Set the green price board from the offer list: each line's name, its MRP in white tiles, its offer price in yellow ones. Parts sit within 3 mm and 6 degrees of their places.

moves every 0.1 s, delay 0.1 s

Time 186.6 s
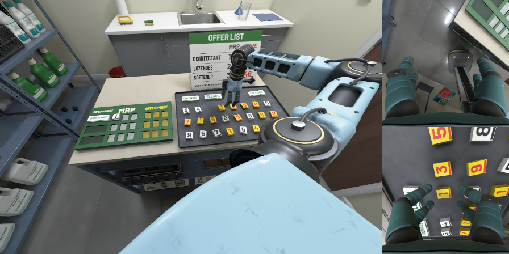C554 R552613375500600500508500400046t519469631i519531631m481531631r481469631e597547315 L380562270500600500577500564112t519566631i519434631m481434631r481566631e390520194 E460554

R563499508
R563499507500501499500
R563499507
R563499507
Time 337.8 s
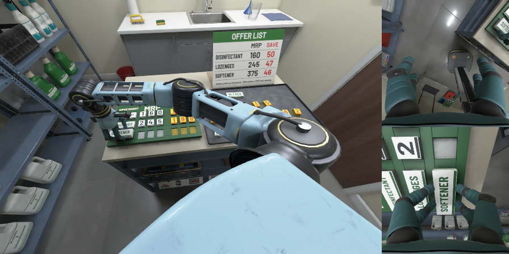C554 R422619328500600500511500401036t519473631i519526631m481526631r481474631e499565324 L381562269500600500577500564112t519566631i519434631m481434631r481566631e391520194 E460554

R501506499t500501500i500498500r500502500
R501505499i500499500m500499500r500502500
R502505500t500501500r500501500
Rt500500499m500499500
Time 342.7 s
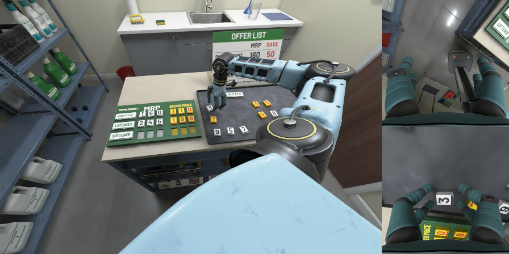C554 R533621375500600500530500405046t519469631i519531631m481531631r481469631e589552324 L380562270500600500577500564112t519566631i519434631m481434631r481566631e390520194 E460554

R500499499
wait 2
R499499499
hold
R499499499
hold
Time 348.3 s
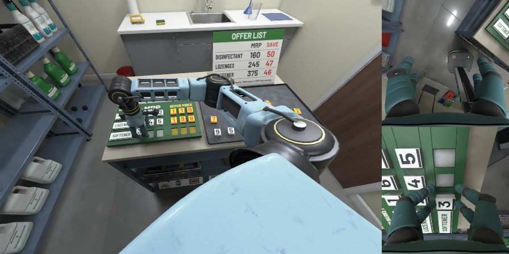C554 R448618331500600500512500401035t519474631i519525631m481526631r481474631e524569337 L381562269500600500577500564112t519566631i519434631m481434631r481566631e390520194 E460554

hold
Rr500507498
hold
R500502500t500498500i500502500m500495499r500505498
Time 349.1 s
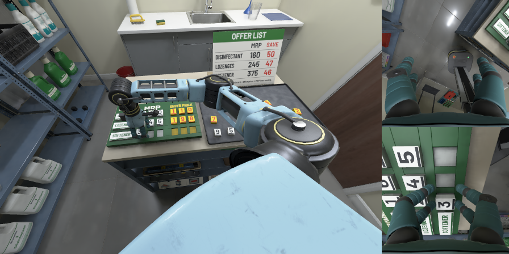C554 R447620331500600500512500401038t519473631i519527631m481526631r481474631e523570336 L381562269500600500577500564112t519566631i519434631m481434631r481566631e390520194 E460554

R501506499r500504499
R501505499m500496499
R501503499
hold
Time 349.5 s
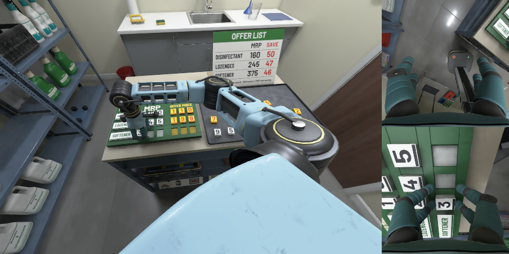C554 R447622331500600500512500401038t519473631i519527631m481526631r481474630e523570336 L381562269500600500577500564112t519566631i519434631m481434631r481566631e390520194 E460554

Rr500504500
hold
hold
Rm500497499
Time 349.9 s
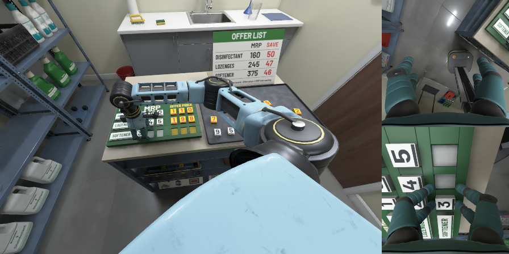C554 R447622331500600500512500401038t519473631i519527631m481526631r481473631e523570336 L381562269500600500577500564112t519566631i519434631m481434631r481566631e390520194 E460554

Rt500496500i500504500m500502500r500499500
Rm500503500r500498500
Rm500503500r500497500
Rm500503500r500497500
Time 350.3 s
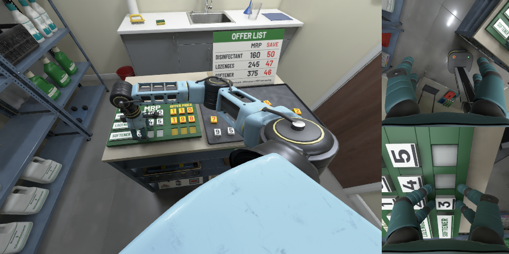C554 R447622331500600500512500401045t519469631i519530631m481529631r481472631e523570336 L381562269500600500577500564112t519566631i519434631m481434631r481566631e390520194 E460554

Rr500497500
R501498500
R501495500
R501490500
R504486500
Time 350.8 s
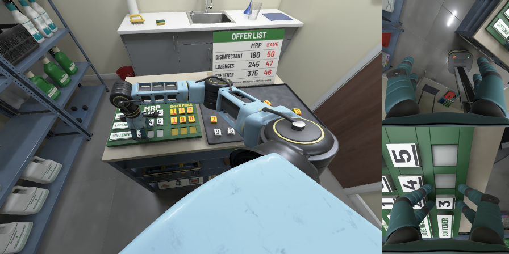C554 R447622331500600500512500401046t519469631i519531631m481531631r481469631e523570336 L381562269500600500577500564112t519566631i519434631m481434631r481566631e390520194 E460554

R508482500
R519482501
R533483502
R548487503500499500500
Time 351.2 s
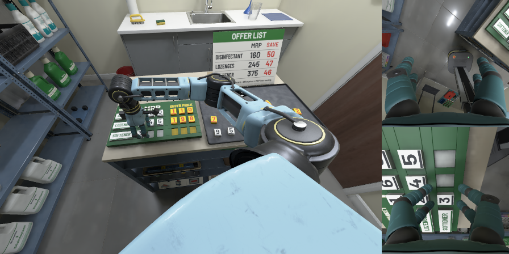C554 R450615331500600500512500401046t519469631i519531631m481531631r481469631e529568338 L381562269500600500577500564112t519566631i519434631m481434631r481566631e391520194 E460554

R558492504500498500500
R564496504
R566499504499497499500
R566500504499497499500
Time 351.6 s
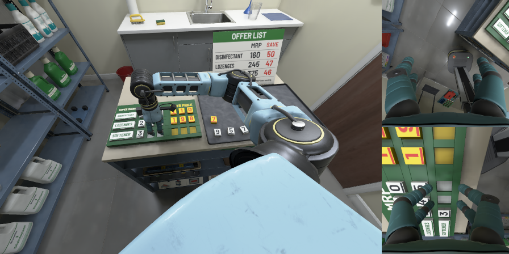C554 R467613332499600501513501401046t519469631i519531631m481531631r481469631e543567340 L381562269500600500577500564112t519566631i519434631m481434631r481566631e390520194 E460554

R566501504499496499500
R566500504500497499500
R566500504500497499500
R566500504500497499500
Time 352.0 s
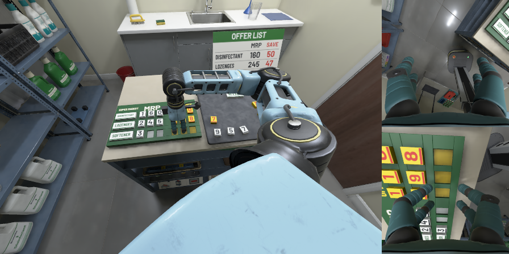C554 R493613334499600500517501402046t519469631i519531631m481531631r481469631e573561334 L381562270500600500577500564112t519566631i519434631m481434631r481566631e390520194 E460554

R566500504499496499500
R566500504499496499500
R566500504499496499500
R566500503500496499500
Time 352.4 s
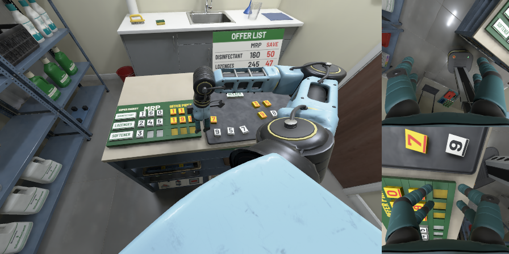C554 R512613335499600500521500402046t519469631i519531631m481531631r481469631e589552324 L380562270500600500577500564112t519566631i519434631m481434631r481566631e390520194 E460554

R565500503500497499500e536466445
R565500503500497499500e530471443
R565499504500497499500
R565500504500497499500
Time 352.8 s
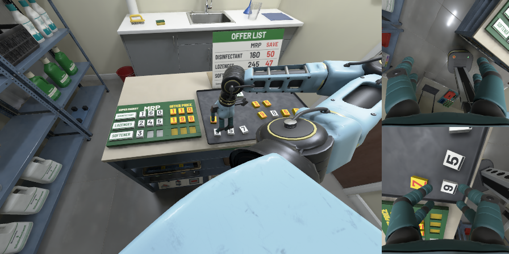C554 R535613337499600500525500403046t519469631i519531631m481531631r481469631e603539305 L380562270500600500577500564112t519566631i519434631m481434631r481566631e390520195 E460554

R565502504500497499500
R561506503
R555511503500498499500
R543515502e502496482
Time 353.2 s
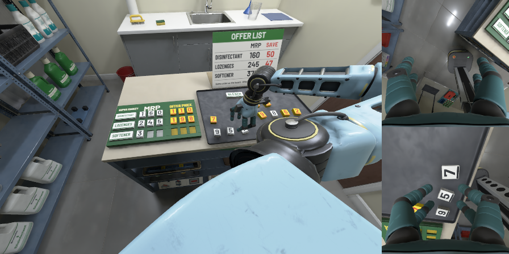C554 R560615339499600500529500404046t519469631i519531631m481531631r481469631e607530284 L380562270500600500577500564112t519566631i519434631m481434631r481566631e390520195 E460554

R528518501
R514515500
R506509499
hold
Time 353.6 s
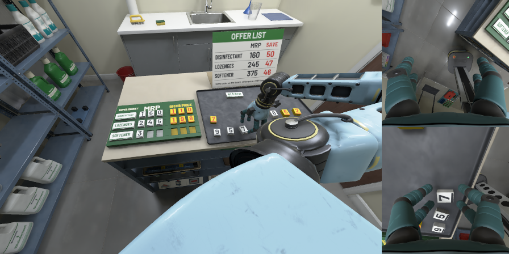C554 R570620339500600500530500405046t519469631i519531631m481531631r481469631e607530282 L380562270500600500577500564112t519566631i519434631m481434631r481566631e390520195 E460554

hold
R500499499
hold
hold
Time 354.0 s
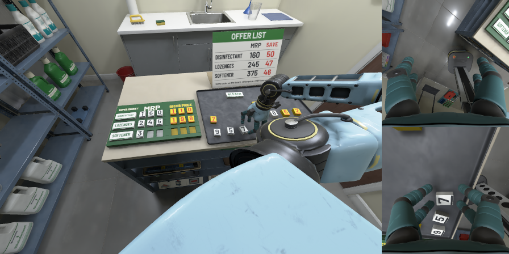C554 R570621339500600500530500405046t519469631i519531631m481531631r481469631e608530283 L380562270500600500577500564112t519566631i519434631m481434631r481566631e390520195 E460554

hold
R499500499
hold
hold
R500499499
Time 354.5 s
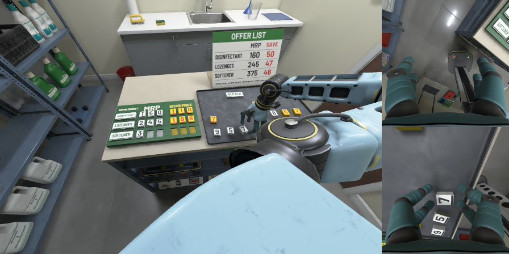C554 R570621339500600500530500405046t519469631i519531631m481531631r481469631e608530283 L380562270500600500577500564112t519566631i519434631m481434631r481566631e390520195 E460554

hold
R500499499
R500500499
R499502499
R498506499
R498510499
R499512499
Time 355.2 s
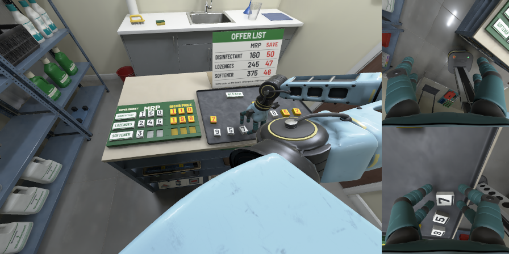C554 R569622339500600500530500405046t519469631i519531631m481531631r481469631e607530284 L380562270500600500577500564112t519566631i519434631m481434631r481566631e390520195 E460554

R500509499
hold
hold
hold
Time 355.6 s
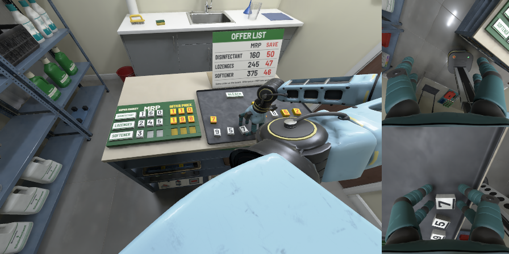C554 R569625339500600500530500405046t519469631i519531631m481531631r481469631e607531286 L380562270500600500577500564112t519566631i519434631m481434631r481566631e390520195 E460554

Rt500505500i500496500m500495500r500505500
hold
Ri500496500
Rt500504499i500494499m500495499r500506499
R501498499t500509497i500486496m500486496r500515496
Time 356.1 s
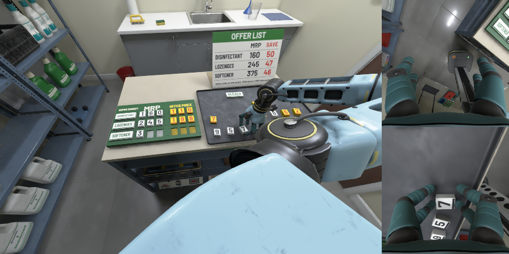C554 R569625339500600500530500405036t519474631i519526631m481527631r481473631e607531285 L380562270500600500577500564112t519566631i519434631m481434631r481566631e390520195 E460554

R500491499t500514496i500478493m500477493r500523493
R498482499t500497501i500503501m500499500r500500501
R486474498500501500500m500500501
R472470497e501502501
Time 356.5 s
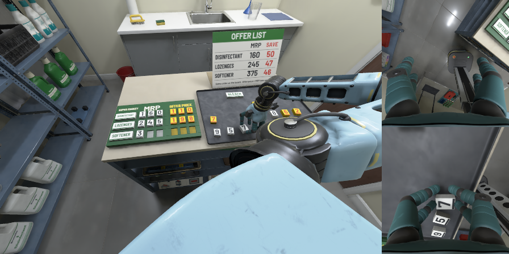C554 R568620339500600500529500404026t519478630i519519629m481527631r481473632e607530284 L380562270500600500577500564112t519566631i519434631m481434631r481566631e390520195 E460554

R455475496500502500500t500497501r500502500e499508517
R444483495m500498500e497513531
R437492495500502501500r500503499e491516545
R435497495500503501500m500497500e487522552
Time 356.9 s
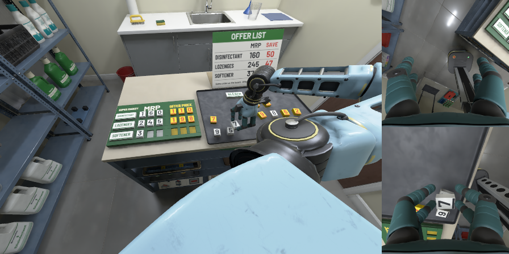C554 R553613339500600500528500404035t519474631i519525631m481527632r481473632e607532289 L380562270500600500577500564112t519566631i519434631m481434631r481566631e390520195 E460554

R435499494500503501500
R434499494500503501500m500497499r500503499
R434499494500504501500
R434499494500504501500m500496499
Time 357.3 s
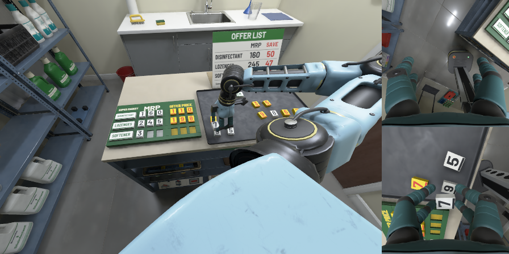C554 R527613337500600500523500403035t519474631i519525631m481527631r481473631e598544313 L380562270500600500577500564112t519566631i519434631m481434631r481566631e390520195 E460554

R434499494501504501500
R434499494501504501500
R434499494501504501500m500496499r500504499
R435499494500503501500e436528534
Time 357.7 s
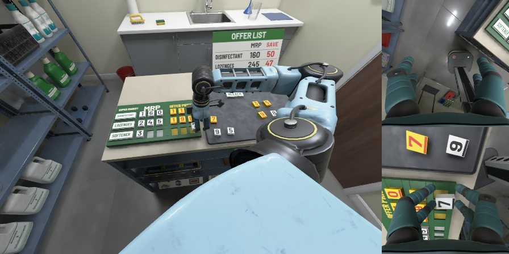C554 R504613335500600500518500402035t519474631i519526631m481527631r481473631e580558330 L380562270500600500577500564112t519566631i519434631m481434631r481566631e390520194 E460554

R435499494500503501500
R435500494500503501500m500495499
R434500494501503501500
R435502494r500505499
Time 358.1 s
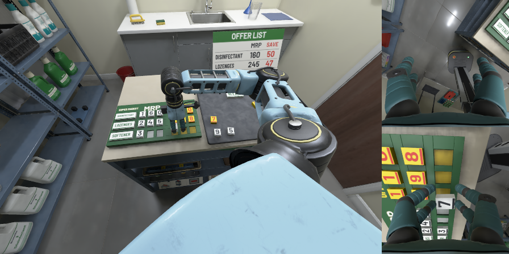C554 R481613334500600500514500401035t519474631i519526631m481526631r481474631e556565339 L380562270500600500577500564112t519566631i519434631m481434631r481566631e390520194 E460554

R440504495501502501500
R447507495
R462511496500501501500
R476513498
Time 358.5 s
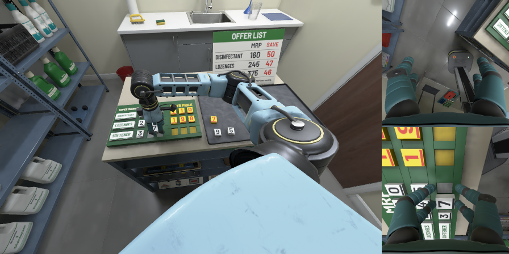C554 R461615332501600500512500401035t519474631i519526631m481526631r481474631e537568339 L381562269500600500577500564112t519566631i519434631m481434631r481566631e391520194 E460554

R489510499m500494499
hold
hold
Rr500506500
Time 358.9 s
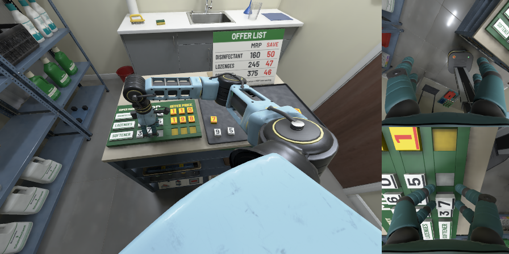C554 R458618332500600500512500401035t519474631i519526631m481526631r481474631e534569339 L381562269500600500577500564112t519566631i519434631m481434631r481566631e390520194 E460554

R501500500r500506499
R501501500t500498500i500502501m500496499r500505500
R500504500r500504499
R500507500i500501500
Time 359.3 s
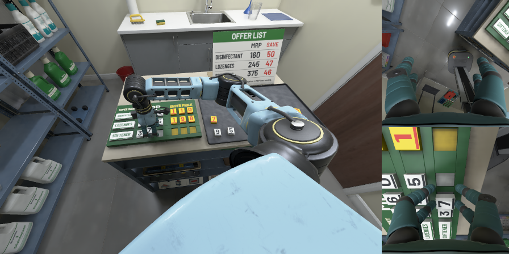C554 R458618332500600500512500401037t519474631i519526631m481526631r481473632e534569339 L381562269500600500577500564112t519566631i519434631m481434631r481566631e390520194 E460554

R500507499
R500505499
R500505500m500496499
R501506500
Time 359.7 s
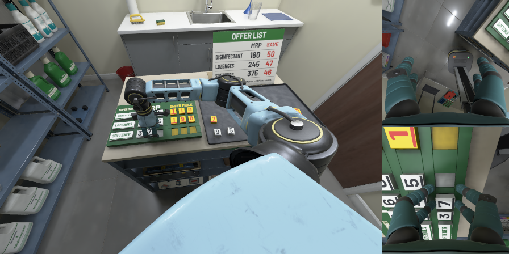C554 R458621332500600500512500401038t519473631i519527631m481526631r481473631e534570338 L381562269500600500577500564112t519566631i519434631m481434631r481566631e390520194 E460554

R501505500m500497498
hold
hold
Rm500497499r500503498
